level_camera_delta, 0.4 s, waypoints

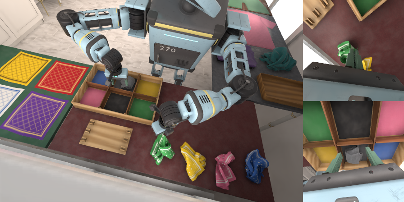R -131 652 500, 4 99 13, -100 3 7, 72. L 106 649 212, 0 100 0, 89 0 46, 2. Base. Camera 793, 7 86 51, 100 -9 0

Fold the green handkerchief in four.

R500500500 L514440506500514500498
